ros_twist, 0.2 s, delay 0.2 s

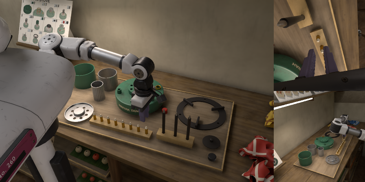R 526 -274 124, 0 1 -100, -96 27 1, 19. Base. Camera -163 -446 779, 77 22 -60, 23 -97 -5

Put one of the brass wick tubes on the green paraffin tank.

twist: {linear: {x: 0.001, y: 0.002, z: -0.035}, angular: {x: 0.02, y: 0.01, z: 0.01}}
gripper: {position: 0.019}
cmd_vel: {linear: {x: 0.000, y: 0.000}, angular: {z: 0.00}}
